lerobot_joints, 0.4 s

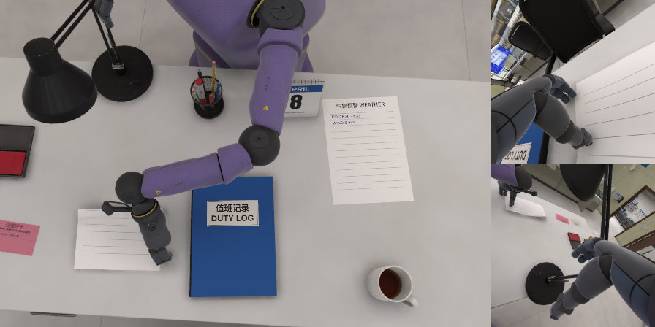R joints 153 11 -81 113 -80 97 -77, 413 15 260, 0 0 -100, 100 0 0, 83, tips 17 -11 104, 26 92 107, 7 92 107. L joints 107 43 -91 72 53 -96 97, 701 426 14, -4 3 -100, -33 -94 -1, 66, tips 17 1 105, 26 -81 106, 7 -81 106. Torso joints 121. Camera 619 648 1090, -19 -20 -96, -74 67 0
{"right_j1.pos": 152.6, "right_j2.pos": 11.0, "right_j3.pos": -80.8, "right_j4.pos": 112.9, "right_j5.pos": -79.7, "right_j6.pos": 97.1, "right_j7.pos": -76.9, "right_grip.pos": 100, "right_thumb_x.pos": 16.7, "right_thumb_y.pos": -10.8, "right_thumb_z.pos": 104.2, "right_index_x.pos": 26.3, "right_index_y.pos": 91.7, "right_index_z.pos": 106.6, "right_middle_x.pos": 7.2, "right_middle_y.pos": 91.7, "right_middle_z.pos": 106.6, "left_j1.pos": 107.5, "left_j2.pos": 43.3, "left_j3.pos": -90.9, "left_j4.pos": 72.0, "left_j5.pos": 52.7, "left_j6.pos": -96.3, "left_j7.pos": 97.0, "left_grip.pos": 80, "left_thumb_x.pos": 16.5, "left_thumb_y.pos": 1.0, "left_thumb_z.pos": 105.3, "left_index_x.pos": 26.3, "left_index_y.pos": -80.8, "left_index_z.pos": 106.3, "left_middle_x.pos": 7.2, "left_middle_y.pos": -80.8, "left_middle_z.pos": 106.3, "t1.pos": 121.3}

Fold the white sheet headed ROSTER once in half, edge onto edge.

{"right_j1.pos": 152.7, "right_j2.pos": 10.9, "right_j3.pos": -80.7, "right_j4.pos": 112.8, "right_j5.pos": -79.7, "right_j6.pos": 97.1, "right_j7.pos": -76.9, "right_grip.pos": 100, "right_thumb_x.pos": 16.7, "right_thumb_y.pos": -10.8, "right_thumb_z.pos": 104.2, "right_index_x.pos": 26.3, "right_index_y.pos": 91.7, "right_index_z.pos": 106.6, "right_middle_x.pos": 7.2, "right_middle_y.pos": 91.7, "right_middle_z.pos": 106.6, "left_j1.pos": 107.3, "left_j2.pos": 43.2, "left_j3.pos": -90.8, "left_j4.pos": 72.8, "left_j5.pos": 53.1, "left_j6.pos": -96.8, "left_j7.pos": 97.5, "left_grip.pos": 100, "left_thumb_x.pos": 17.4, "left_thumb_y.pos": 13.8, "left_thumb_z.pos": 102.3, "left_index_x.pos": 26.3, "left_index_y.pos": -96.5, "left_index_z.pos": 105.6, "left_middle_x.pos": 7.2, "left_middle_y.pos": -90.7, "left_middle_z.pos": 106.3, "t1.pos": 120.9}
